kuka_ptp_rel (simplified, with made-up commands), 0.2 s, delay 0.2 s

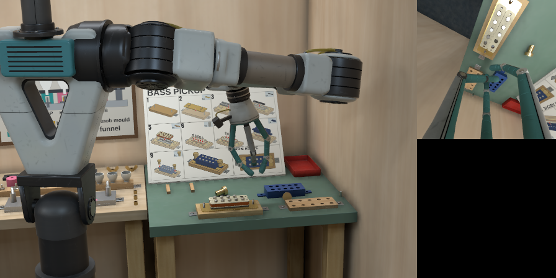R joints 64 68 -77 126 66 -94 45, 473 -370 101, 6 -21 -98, 98 20 1, 26, tips 0 28 181, 13 8 199, -13 8 199. Torso joints 440. Base. Camera -1154 -473 653, 95 13 -27, 13 -99 -3

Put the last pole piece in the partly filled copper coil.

PTP_REL {A1 1.12, A2 0.10, A3 -2.45, A4 -2.44, A5 -3.36, A6 0.23, A7 -14.17}
GRIP(25.9)
